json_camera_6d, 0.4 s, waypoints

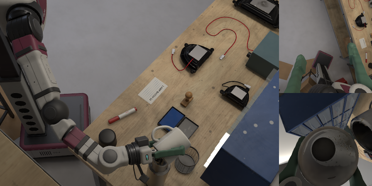R 108 164 1056, 95 -16 28, -31 -20 93, 87. L -260 -682 1304, 39 40 83, 69 47 -55, 100. Camera 1301, 5 -51 -86
{"right": {"position": [0.108, 0.164, 1.056], "rotation": [0.092, 0.966, 0.242, -0.305, -0.204, 0.930], "gripper": 0.087}, "left": {"position": [-0.260, -0.682, 1.304], "rotation": [0.608, -0.787, 0.099, 0.692, 0.465, -0.552], "gripper": 0.100}}

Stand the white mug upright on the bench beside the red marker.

{"right": {"position": [0.109, 0.163, 1.056], "rotation": [0.074, 0.975, 0.211, -0.348, -0.172, 0.921], "gripper": 0.078}, "left": {"position": [-0.261, -0.683, 1.304], "rotation": [0.608, -0.787, 0.101, 0.691, 0.463, -0.555], "gripper": 0.100}}
